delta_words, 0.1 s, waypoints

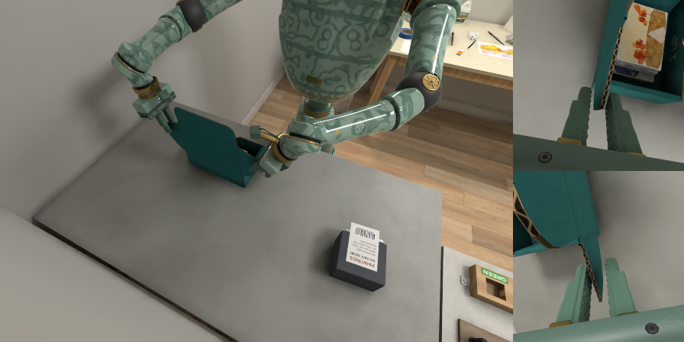R -269 525 566, 20 98 -6, -46 4 -88, 17. L -1 545 429, -51 81 28, 46 -2 89, 17. Base. Camera 707, 0 80 60, 100 0 0

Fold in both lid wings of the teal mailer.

R right 1 down 1 cw 1 close 16 L right 1 cw 1 close 16 B500500500
